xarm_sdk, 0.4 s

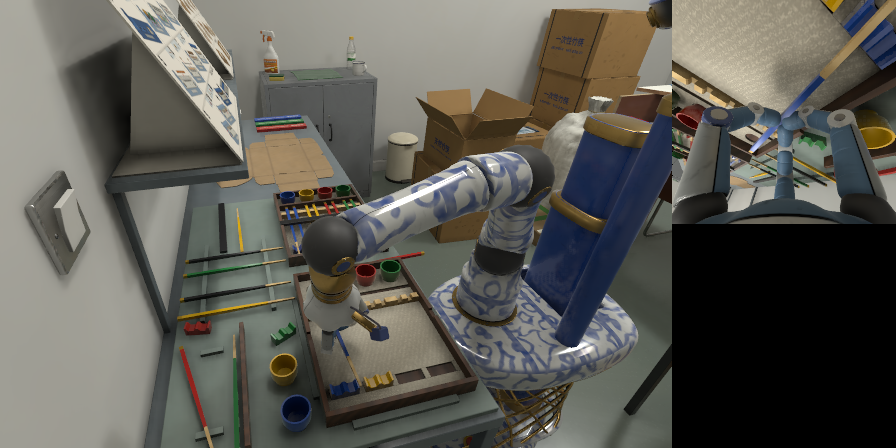R 498 137 55, -8 -28 -96, 99 9 -11, 3, tips 0 -13 132, 5 4 131, -7 6 131. Base. Camera 606 573 569, -21 -81 -54, -97 26 0
arm.set_servo_cartesian([497.9, 136.9, 54.7, -173.7, 15.9, 96.7])
arm.set_gripper_position(16)
arm.move_thumb(0.0, -12.7, 131.6)
arm.move_index(4.6, 4.2, 131.5)
arm.move_middle(-6.9, 5.9, 130.6)
base.move(0.0, 0.0, 0.0)

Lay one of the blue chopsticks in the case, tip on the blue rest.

arm.set_servo_cartesian([496.4, 146.2, 41.2, -174.0, 15.6, 91.8])
arm.set_gripper_position(1)
arm.move_thumb(0.0, -2.7, 125.5)
arm.move_index(-6.5, -5.8, 119.5)
arm.move_middle(1.1, -4.1, 122.6)
